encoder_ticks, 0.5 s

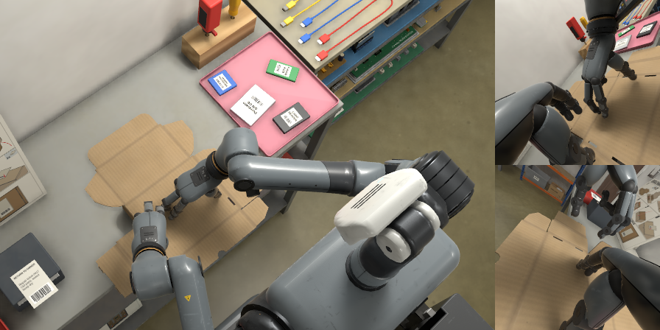R joints 8 26 -44 110 38 -62 -25, 426 -7 26, 0 0 -100, 32 95 0, 96, tips 17 -13 122, 29 106 123, 6 107 125, -13 40 67. L joints -23 20 -26 131 16 -53 -9, 411 116 88, 16 -12 -98, -81 55 -20, 56, tips 17 -10 123, 27 -83 125, 6 -83 124, -13 -40 67. Torso joints 797. Camera 49 386 1544, 22 -33 -92, -66 -74 11
2134,2339,1552,3296,2485,1344,1764,96,17,-13,122,29,106,123,6,107,125,-13,40,67,1781,2281,1751,3540,2225,1446,1945,56,17,-10,123,27,-83,125,6,-83,124,-13,-40,67,797

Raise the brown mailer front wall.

2221,2349,1531,3212,2633,1326,1599,96,17,-12,122,29,106,124,6,107,125,-13,40,67,1460,2215,1673,3521,2062,1874,1905,56,17,-10,123,27,-83,125,6,-83,125,-13,-40,67,797
